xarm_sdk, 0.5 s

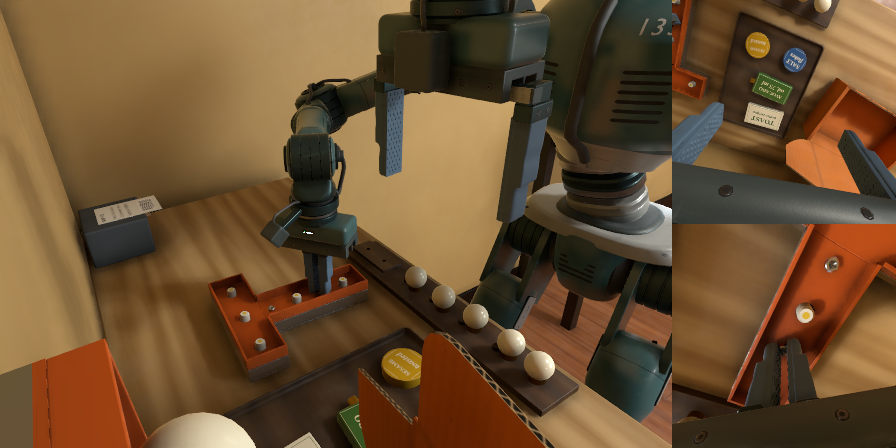R 459 -195 38, 0 0 -100, 48 -88 0, 8. L 509 62 307, 0 0 -100, 0 100 0, 110. Base. Camera 784 272 452, -54 -70 -48, -78 63 -4
right.set_servo_cartesian([458.8, -195.4, 38.3, 179.9, 0.0, 28.6])
right.set_gripper_position(64)
left.set_servo_cartesian([509.4, 62.2, 307.4, -180.0, 0.0, -179.9])
left.set_gripper_position(850)
base.move(0.0, 0.0, 0.0)

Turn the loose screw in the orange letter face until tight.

right.set_servo_cartesian([458.9, -195.3, 38.4, 179.9, 0.0, 28.6])
right.set_gripper_position(180)
left.set_servo_cartesian([509.3, 62.2, 307.3, -180.0, 0.0, -179.9])
base.move(-0.3, -0.1, 0.0)
